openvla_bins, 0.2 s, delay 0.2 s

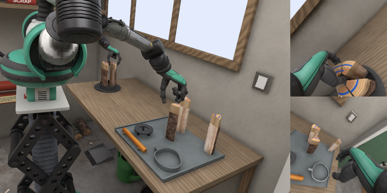R 101 12 908, -9 93 37, 94 -5 34, 42, tips 15 18 125, 24 75 126, 7 75 125, -10 40 66, -21 39 60. L -229 -242 1716, -9 91 41, -91 9 -41, 44, tips 16 -16 124, 24 -74 125, 7 -75 125, -10 -43 57, -22 -42 51. Base. Camera 643, 11 -92 -38

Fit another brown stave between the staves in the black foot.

128 128 128 128 128 128 111 128 128 128 128 128 128 128 128 128 128 128 128 128 128 128 128 125 126 128 128 128 134 128 128 128 128 128 128 128 128 128 128 128 128 127 128 128 128 128 128
